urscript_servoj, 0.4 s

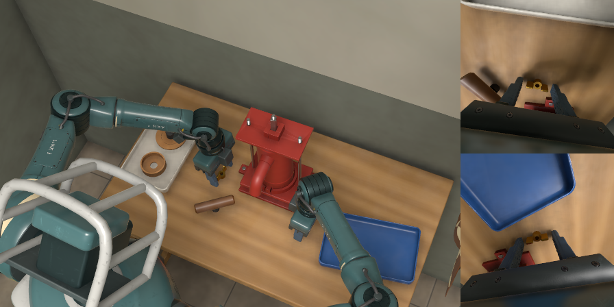R joints 72 34 -89 89 -100 77 139, 481 -133 21, -3 10 -99, -99 -11 2, 57. L joints 79 32 -98 87 -96 70 150, 490 123 20, 0 -10 -99, 100 6 -1, 57. Torso joints 248. Base. Camera -92 -484 1532, 36 35 -86, 58 -81 -9
servoj([1.2564, 0.5985, -1.5517, 1.5532, -1.7472, 1.3418, 2.4206]) # right
rq_move(123) # right
servoj([1.3712, 0.5605, -1.7163, 1.5267, -1.6719, 1.2301, 2.6144]) # left
rq_move(123) # left
set_torso([0.248])
set_base([0.000, 0.000, 0.0000])

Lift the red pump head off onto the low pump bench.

servoj([1.3828, 0.6594, -1.5026, 1.7155, -1.7223, 1.4393, 2.2657]) # right
servoj([1.4308, 0.6897, -1.5881, 1.6266, -1.5175, 1.2514, 2.5176]) # left
set_base([0.000, 0.000, -0.0002])
